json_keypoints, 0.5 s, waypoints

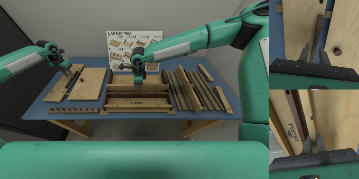R 502 -19 64, -1 -1 -100, 100 0 -1, 15. L 619 480 49, 0 0 -100, -7 -100 0, 29. Base. Head 0 52. Camera 131 2 505, 62 0 -79, 0 -100 0
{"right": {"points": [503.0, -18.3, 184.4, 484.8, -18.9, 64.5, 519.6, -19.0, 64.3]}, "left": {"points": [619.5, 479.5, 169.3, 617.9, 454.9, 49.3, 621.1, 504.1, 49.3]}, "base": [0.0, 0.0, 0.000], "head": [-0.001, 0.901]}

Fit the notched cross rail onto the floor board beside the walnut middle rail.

{"right": {"points": [503.0, -18.8, 151.6, 492.2, -18.9, 31.7, 512.2, -18.9, 31.5]}, "left": {"points": [619.5, 479.5, 169.2, 617.9, 454.9, 49.2, 621.2, 504.2, 49.2]}, "base": [0.0, -0.1, 0.000]}
